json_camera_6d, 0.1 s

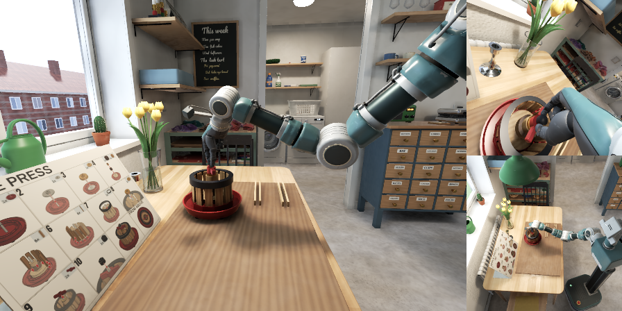R -76 20 755, 1 97 23, -39 -21 89, 8, tips 15 30 124, 15 63 125, 7 43 72, -10 40 64, -21 39 57. Base. Camera 1136, -1 -97 -24
{"arm": {"position": [-0.076, 0.020, 0.755], "rotation": [-0.919, 0.100, -0.381, -0.393, -0.211, 0.895], "gripper": 0.008, "thumb": [0.015, 0.030, 0.124], "index": [0.015, 0.063, 0.125], "middle": [0.007, 0.043, 0.072], "ring": [-0.010, 0.040, 0.064], "little": [-0.021, 0.039, 0.057]}, "base": [0.000, 0.000, 0.000]}

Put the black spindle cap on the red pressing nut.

{"arm": {"position": [-0.076, 0.017, 0.754], "rotation": [-0.919, 0.100, -0.381, -0.394, -0.211, 0.895], "gripper": 0.000, "thumb": [0.015, 0.034, 0.124], "index": [0.015, 0.060, 0.125], "middle": [0.007, 0.043, 0.070], "ring": [-0.010, 0.041, 0.063], "little": [-0.021, 0.040, 0.057]}, "base": [0.000, 0.000, 0.000]}
